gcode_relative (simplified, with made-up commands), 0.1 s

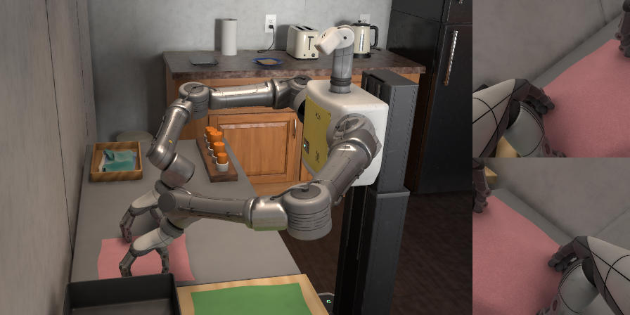R 677 88 16, 1 0 -100, 100 -2 1, 74, tips 11 6 134, 25 96 136, 6 96 135, -11 96 131. L 685 288 16, 2 0 -100, -100 1 -2, 74, tips 11 -6 134, 25 -96 136, 6 -96 135, -11 -97 131. Base. Camera 741 1525 853, -21 -90 -38, -98 22 3

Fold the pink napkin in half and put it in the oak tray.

T1 G91 G1 X0.0 Y0.0 Z0.0 A0.0 B0.0 C0.0 S73.3
T2 G91 G1 X0.0 Y0.0 Z0.0 A0.0 B0.0 C0.0 S64.5
T2 M100 (thumb) -0.1 -1.5 -0.1
T2 M100 (index) 0.0 14.4 -1.0
T2 M100 (middle) -0.1 12.5 -0.1
T2 M100 (ring) 0.0 13.5 0.0
